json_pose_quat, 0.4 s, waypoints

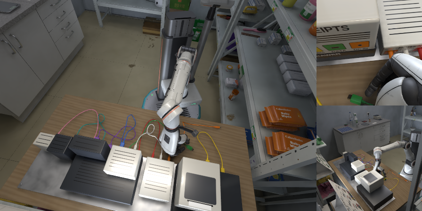R 615 -190 29, -9 66 -74, 48 -62 -62, 8, tips 21 45 176, 22 87 178, 9 61 109, -14 57 93, -30 55 84. Base. Camera 854 -434 810, -54 18 -82, 24 97 5
{"arm": {"position": [0.615, -0.190, 0.029], "rotation": [0.355, -0.900, -0.249, -0.048], "gripper": 0.008, "thumb": [0.021, 0.045, 0.176], "index": [0.022, 0.087, 0.178], "middle": [0.009, 0.061, 0.109], "ring": [-0.014, 0.057, 0.093], "little": [-0.030, 0.055, 0.084]}, "base": [0.000, 0.000, 0.000]}

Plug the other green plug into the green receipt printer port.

{"arm": {"position": [0.614, -0.189, 0.032], "rotation": [0.322, -0.904, -0.273, -0.065], "thumb": [0.021, 0.046, 0.176], "index": [0.021, 0.089, 0.178], "middle": [0.009, 0.060, 0.107], "ring": [-0.014, 0.057, 0.094], "little": [-0.029, 0.056, 0.083]}}
